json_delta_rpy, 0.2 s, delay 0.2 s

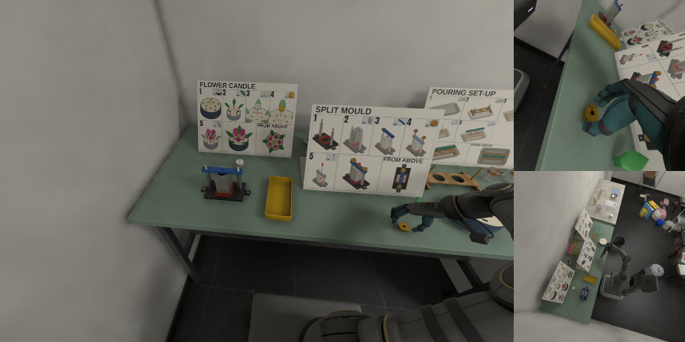R 374 -261 23, 0 0 -100, 51 86 0, 41, tips 13 12 105, 20 65 105, 5 66 105. Base. Camera 21 165 553, 72 6 -69, 9 -100 0

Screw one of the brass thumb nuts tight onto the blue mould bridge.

{"arm": {"grip": 0.34, "thumb": {"thumb_x": 0.0, "thumb_y": 2.2, "thumb_z": 0.0}, "index": {"index_x": 0.0, "index_y": -2.9, "index_z": 0.0}, "middle": {"middle_x": 0.1, "middle_y": -2.9, "middle_z": 0.0}}}
